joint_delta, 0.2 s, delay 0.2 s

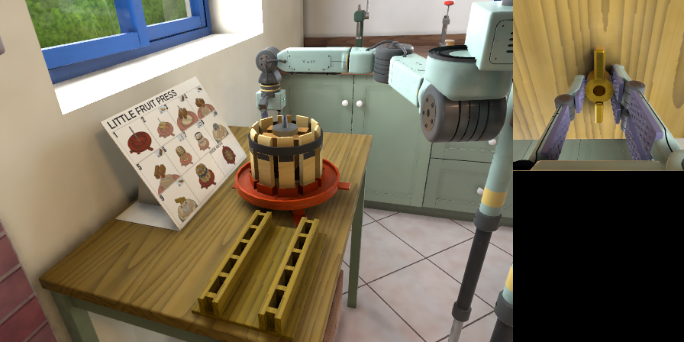R joints 74 93 -90 75 -87 91 -88, 718 -364 804, 0 0 -100, 100 -2 0, 29. Torso joints 608. Base. Camera 329 721 1259, 35 -82 -46, -93 -36 -7

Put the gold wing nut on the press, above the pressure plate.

R501508506504506507504471 B500500500
